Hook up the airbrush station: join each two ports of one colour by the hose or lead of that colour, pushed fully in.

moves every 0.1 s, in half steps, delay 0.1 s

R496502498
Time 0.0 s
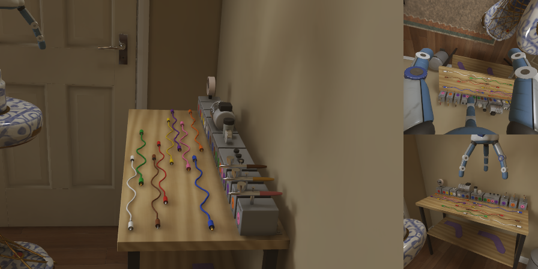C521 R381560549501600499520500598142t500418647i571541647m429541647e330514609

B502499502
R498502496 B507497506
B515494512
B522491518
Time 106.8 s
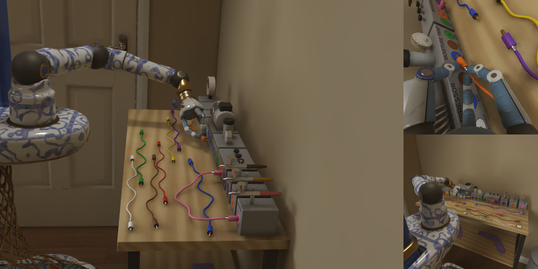C521 R509655656535564432470577557017t500468646i508495645m492496645e408596691

R498492491498498500500
R496474472496494499500
R493468445495486497500i487494493e468474516
R495474419495476497500e462466514
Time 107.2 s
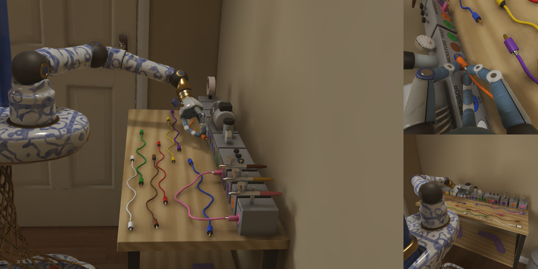C521 R509652653537563432470577555018t500468646i508495645m492496645e406595692

R497484401495470497500
R496494395498468498500
R496502393500466500500
R494506392502468502500
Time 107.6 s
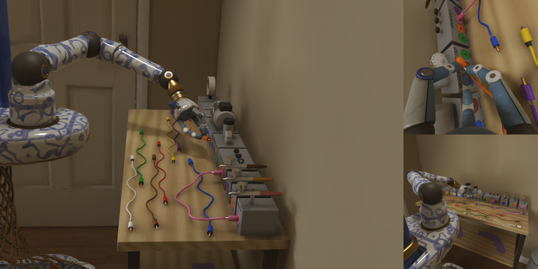C521 R509647633552561439461580546018t500468646i507494646m492495645e402584693

R492508392502468502500
R494506394502466502500
R495504397502466502500
R499502400504466501500
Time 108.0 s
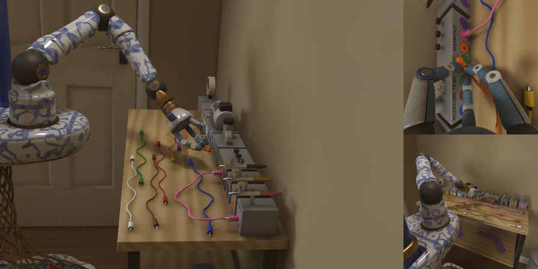C521 R508648609563562453450579536018t500468646i507494646m492495645e419556674

R499502398504466501500e565428330
R498502395504466501500i487494493e550450335
R498502393503468503500e533468345
R499504391503468503500e523482354
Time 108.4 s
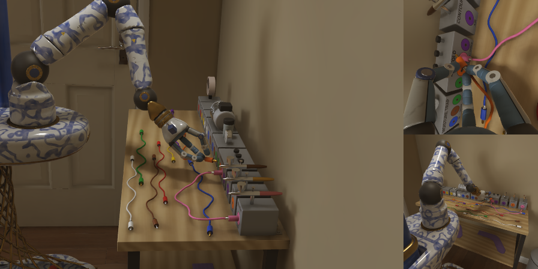C521 R508648587572562471442578523018t500468646i507494646m492495645e435542640

R499504391503468503500e514494360
R497506391502466502500
R497506387502466502500
R499508387501468504500
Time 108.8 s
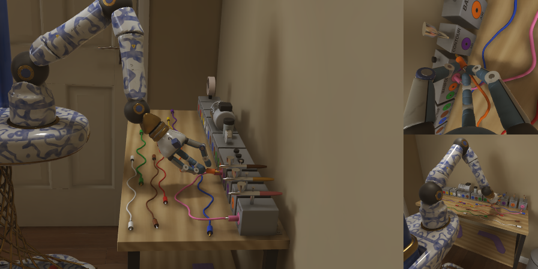C521 R507649565576564489437577508018t500468646i507494646m491495645e439541611

R501516390501470506500
R506528397501470506500
R513534419499476506500
R523532452499486504500i487494493
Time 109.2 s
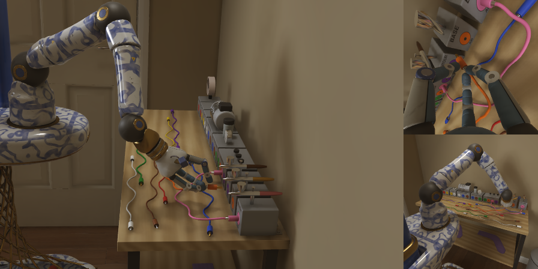C521 R508652542574567508433574493018t500468646i507494646m491495645e441551588

R523522478500494502500
R511512494
hold
hold
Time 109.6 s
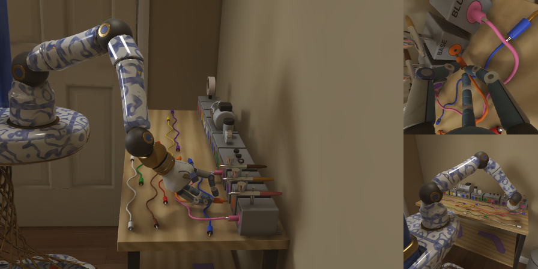C521 R511656536571569513432573488018t500468646i506494646m490495645e443559582

hold
hold
R496512499501500496500
R490524498500500492500
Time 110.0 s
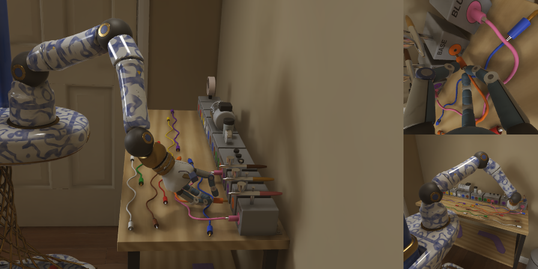C521 R511656536572568513433573489018t500468646i506494646m490494645e443559583

R490526498500500492500i487494493
R496520501501500494500
R498514502501500496500
R500506500
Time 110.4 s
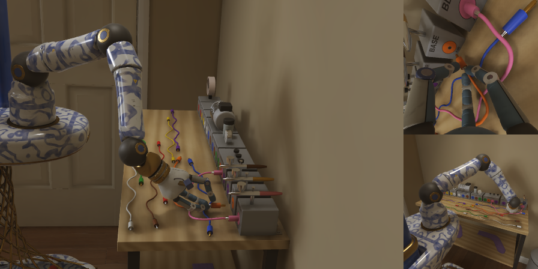C521 R510661536575565513436576489019t500468646i505493646m490494646e443562580

hold
hold
hold
Ri505503502m504509499
Ri513507504m500511500
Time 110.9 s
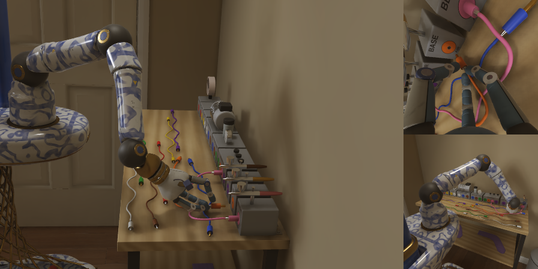C521 R510661536576564513437577489019t500468646i505494647m490495646e443562579

Ri515507503m500511500
Ri507506501m499506500
Ri499503499m498503501
Ri495503498
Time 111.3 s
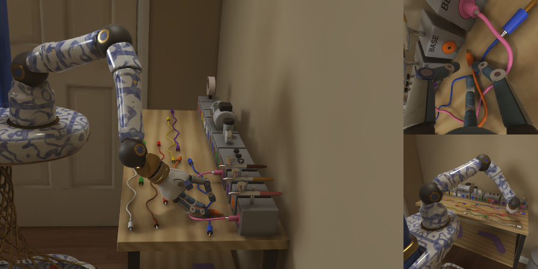C521 R510661536576564513437577489024t500468646i517501650m490505646e443562579

Ri495504498
hold
Ri498503499
Ri498503499
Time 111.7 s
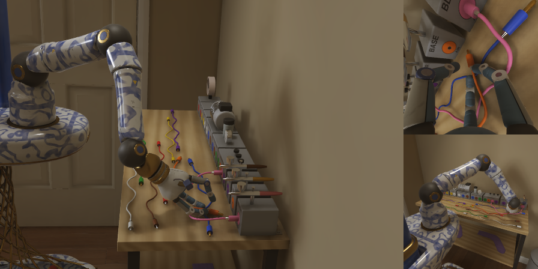C521 R510661536576564513437577489023t500468646i514503648m489505646e443562579

hold
hold
hold
Ri500504500
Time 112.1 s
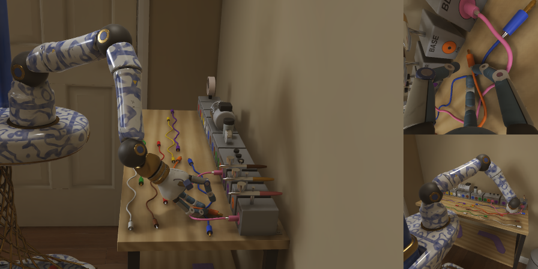C521 R510661536576564513437577489023t500468646i514504647m489505646e443562579

Ri509509499m489507500
hold
Ri511510500m488508500
Ri514511502m486509501
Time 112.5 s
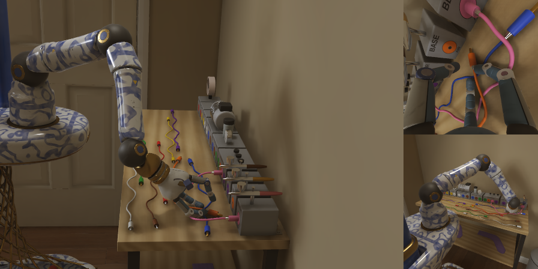C521 R510661536576564513437577489032t500468646i517507644m481510646e443562580

Ri515512503m485509501
Rm484511501
Rm483514501
Rm482517501
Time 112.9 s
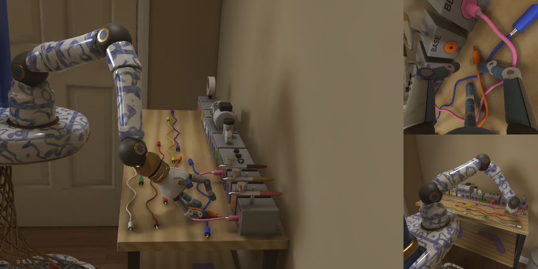C521 R510660536576564513437577489046t500468646i524510644m469515645e443562580

Rm483520501
Rm488520501
Rm494520502
R498514500m499520502
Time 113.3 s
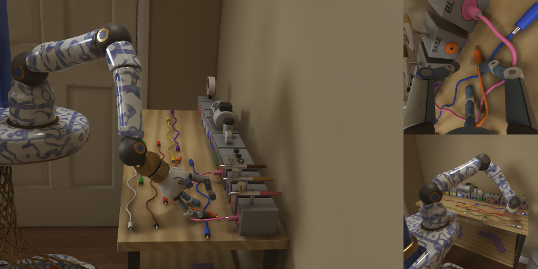C521 R510660536576564513437577489052t500468646i527512645m464518645e443561580

R496512499m504519502
R480498496498500508500m506518502
R465480491497500516500m507518502
R457456491495500525500m505515501
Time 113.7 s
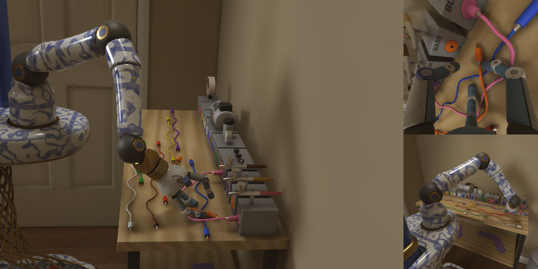C521 R507658535574566513435575489055t500468646i531517646m470524647e442560580

R459440493493500531500m500502501
R467442493494500527500m496488499
R477458493495500522500m495486499
R489478496m497490498
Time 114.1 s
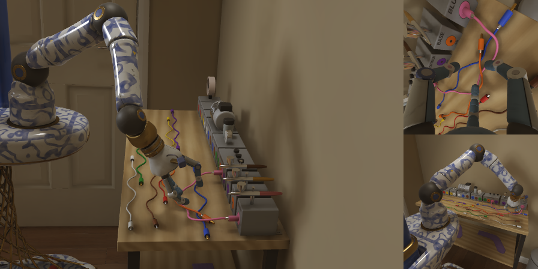C521 R499647534560580510422561487057t500468646i533519647m470526648e439549587

hold
R500500500500500502500
R500502500m499499500
hold
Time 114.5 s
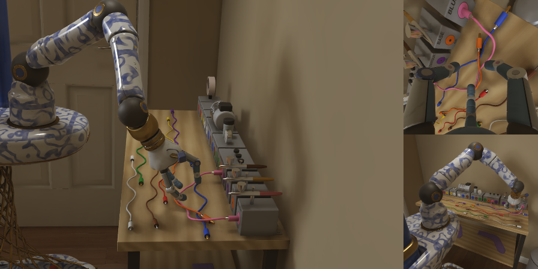C521 R498645533557582509419557486055t500468646i533519647m468519646e439547589

Ri492495500m509494500
Ri489494502m510494502
Ri489494502m511494502
Ri487493500m512493500
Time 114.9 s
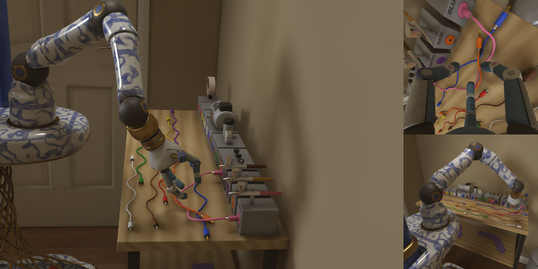C521 R498645533557582509419557486044t500468646i525515648m475514648e439547589

Ri488493498m512493498
hold
hold
hold
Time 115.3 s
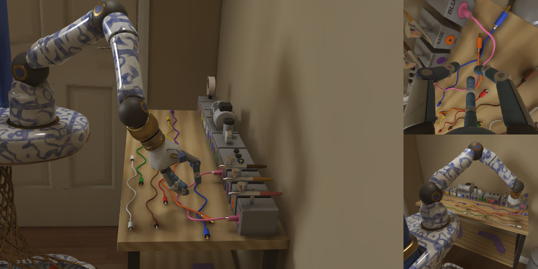C521 R498645533557582509419557486025t500468646i513508647m487508647e439547589

hold
hold
R500504502500508498500
R501508506501516496500
R500508508499524494500
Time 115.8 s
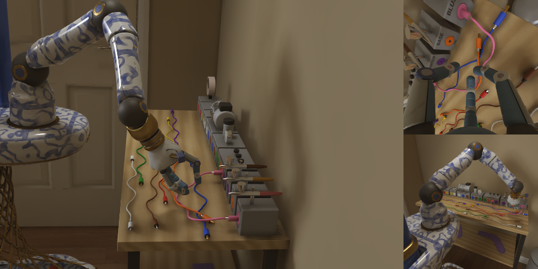C521 R498645534558581507419558490024t500468646i512507647m488507646e439546590

R498510508500530492500
R500510510500534492500
R500510508500534492500
R500510508498532491500
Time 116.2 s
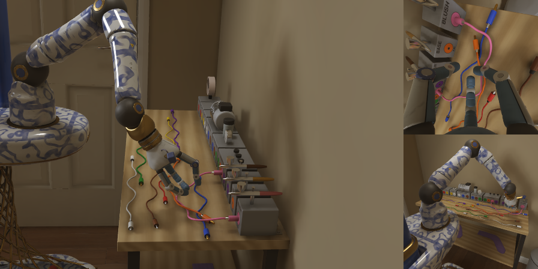C521 R498647535563578494423563508024t500468646i512507647m488507646e438543594

R500510510498534491500
R500512510498534491500
R498512510495534493500
R498512508495534493500
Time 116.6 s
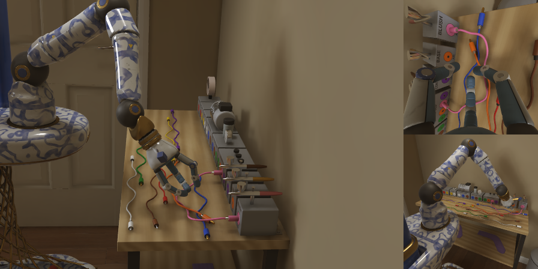C521 R498648536564573476432568526024t500468646i512507647m488507646e439542600

R500510508495534493500
R502510509495534493500
R500512508493534492500
R500510508493534494500
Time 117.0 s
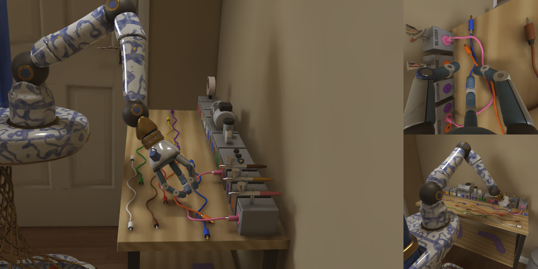C521 R498650538560569459444573540024t500468646i512507647m488507646e442545612

R502510509493530494500
R502510509495524495500
R502512509497516497500
R501510504498508500500
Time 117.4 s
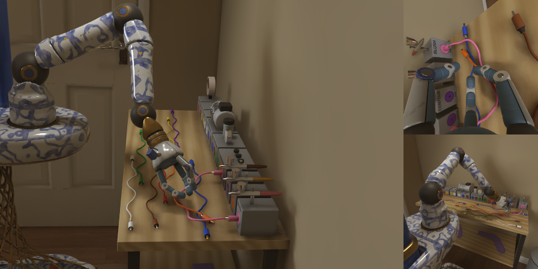C521 R498652539553565445455576547024t500468646i512507647m488507646e446552626

R502504502
hold
hold
R514506484
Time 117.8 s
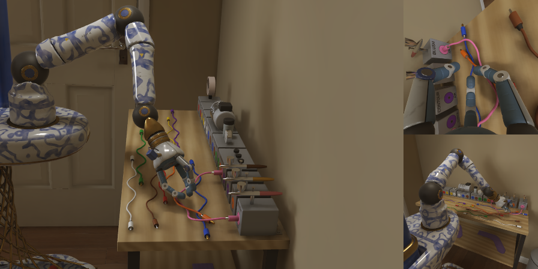C521 R498652540552565444456576548024t500468646i512507647m488507646e446554629

R527508471500502500500
R532510464
R534510464
R535510462
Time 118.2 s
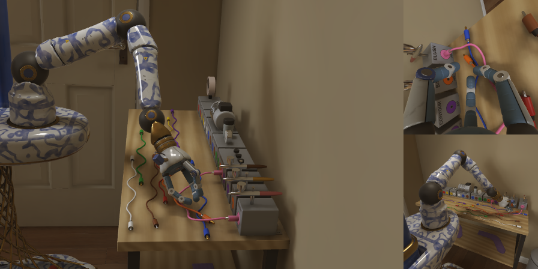C521 R504654534551565443457576548024t500468646i512507647m488507646e448557624

R534512464
R529516469498500498500
R521522478
R511524488
